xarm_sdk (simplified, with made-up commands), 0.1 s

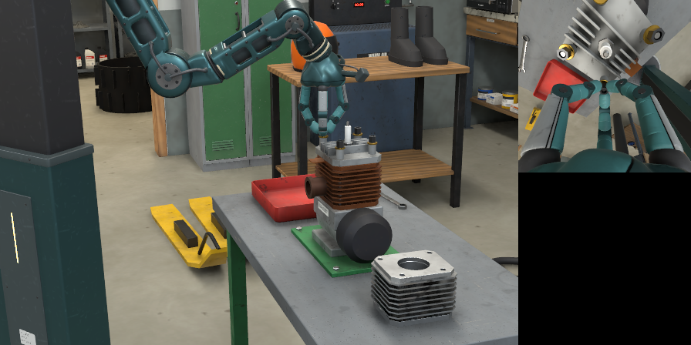R 357 -356 260, 0 0 -100, -86 51 0, 9, tips 0 -14 151, 10 6 151, -11 7 151. Base. Camera -1030 -1163 664, 78 55 -30, 57 -82 -3
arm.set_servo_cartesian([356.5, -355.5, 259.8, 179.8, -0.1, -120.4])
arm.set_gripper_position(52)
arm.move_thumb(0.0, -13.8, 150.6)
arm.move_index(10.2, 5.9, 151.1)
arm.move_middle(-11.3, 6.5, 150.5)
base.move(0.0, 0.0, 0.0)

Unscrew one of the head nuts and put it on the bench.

arm.set_servo_cartesian([356.5, -355.8, 260.6, 179.8, -0.1, -94.4])
arm.set_gripper_position(0)
arm.move_thumb(0.0, -8.8, 148.6)
arm.move_index(1.9, 1.7, 146.8)
arm.move_middle(-4.3, 2.5, 146.5)
